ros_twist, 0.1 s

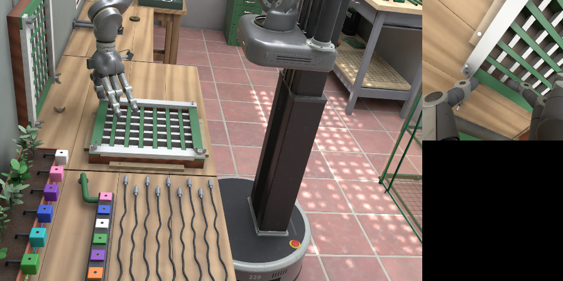R 597 96 852, -3 4 -100, -57 82 5, 61, tips 0 -42 170, 30 125 157, 0 43 173, -30 123 159. Base. Camera 484 1468 1600, -16 -83 -54, -99 10 13

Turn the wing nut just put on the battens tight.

twist: {linear: {x: -0.024, y: -0.125, z: -0.001}, angular: {x: 0.07, y: 0.00, z: 0.04}}
gripper: {position: 0.062}
thumb: {thumb_x: 0.000, thumb_y: 0.000, thumb_z: 0.000}
index: {index_x: 0.000, index_y: 0.000, index_z: 0.000}
middle: {middle_x: 0.000, middle_y: 0.000, middle_z: 0.000}
ring: {ring_x: 0.000, ring_y: 0.000, ring_z: 0.000}
cmd_vel: {linear: {x: 0.000, y: 0.000}, angular: {z: 0.00}}
